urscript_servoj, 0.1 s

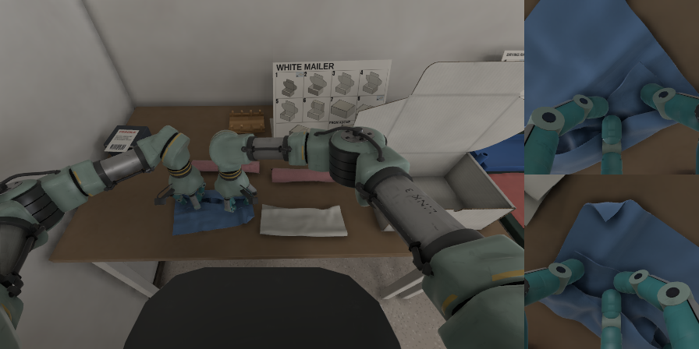R joints 76 -3 -101 70 106 -90 -2, 492 87 16, 0 2 -100, -23 97 2, 23, tips 0 -36 146, 9 6 146, -10 6 146. L joints 60 39 -74 95 -145 105 108, 500 211 17, 0 -3 -100, 4 100 -3, 25, tips 0 37 146, 10 -6 146, -11 -6 146. Torso joints 395. Base. Head 0 50. Camera 103 2 625, 64 0 -77, 0 -100 0
servoj([1.3276, -0.0455, -1.7556, 1.2287, 1.8560, -1.5642, -0.0283]) # right
rq_move(214) # right
set_thumb([0.000, -0.036, 0.146]) # right
set_index([0.009, 0.006, 0.146]) # right
set_middle([-0.010, 0.006, 0.146]) # right
servoj([1.0517, 0.6752, -1.2956, 1.6534, -2.5375, 1.8357, 1.8771]) # left
rq_move(210) # left
set_thumb([0.000, 0.037, 0.146]) # left
set_index([0.010, -0.006, 0.146]) # left
set_middle([-0.011, -0.006, 0.146]) # left
set_torso([0.395])
set_base([0.000, 0.000, 0.0000])
set_head([0.0011, 0.8720])

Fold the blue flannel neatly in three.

servoj([1.3269, -0.0439, -1.7558, 1.2284, 1.8569, -1.5644, -0.0301]) # right
rq_move(209) # right
set_thumb([0.000, -0.039, 0.146]) # right
set_index([0.011, 0.006, 0.146]) # right
servoj([1.0513, 0.6758, -1.2942, 1.6521, -2.5346, 1.8351, 1.8755]) # left
rq_move(208) # left
set_thumb([0.000, 0.039, 0.147]) # left
set_index([0.011, -0.007, 0.147]) # left
set_middle([-0.010, -0.006, 0.146]) # left
set_base([0.000, 0.000, -0.0001])
